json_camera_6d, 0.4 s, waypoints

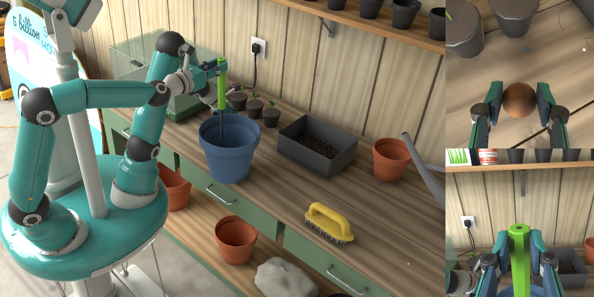R -12 -246 1328, 70 -43 57, 71 42 -56, 23. L 69 -113 1786, 65 47 60, 29 58 -77, 40. Camera 1938, 0 -80 -60
{"right": {"position": [-0.012, -0.246, 1.328], "rotation": [-0.002, -0.799, -0.601, 0.715, 0.420, -0.560], "gripper": 0.023}, "left": {"position": [0.069, -0.113, 1.786], "rotation": [0.702, -0.669, -0.242, 0.285, 0.576, -0.766], "gripper": 0.040}}

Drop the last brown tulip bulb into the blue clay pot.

{"right": {"position": [-0.011, -0.246, 1.328], "rotation": [-0.003, -0.799, -0.601, 0.715, 0.419, -0.560], "gripper": 0.012}, "left": {"position": [0.068, -0.165, 1.678], "rotation": [0.720, -0.487, -0.495, -0.141, 0.595, -0.791], "gripper": 0.031}}
